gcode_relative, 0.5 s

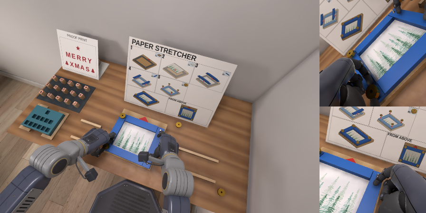R 406 -59 846, 0 43 -90, 100 -2 -1, 48, tips 16 4 124, 15 90 124, 6 43 74, -10 40 66, -22 39 59. L 338 129 832, 0 0 -100, -97 25 0, 15, tips 17 -26 106, 19 -69 108, 7 -45 70, -10 -41 62, -22 -40 56. Base. Camera 261 -104 1470, 45 12 -88, 33 -94 4

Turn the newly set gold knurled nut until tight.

T1 G91 G1 X0.0 Y0.0 Z0.0 A0.0 B0.0 C0.0 S32.7
T1 M100 (thumb) -0.1 0.4 -1.1
T1 M100 (index) 0.0 -1.3 -0.4
T2 G91 G1 X0.0 Y0.0 Z0.0 A0.0 B0.0 C0.0 S0.0
T2 M100 (thumb) -3.5 -9.0 -1.6
T2 M100 (index) 2.9 10.9 -2.6
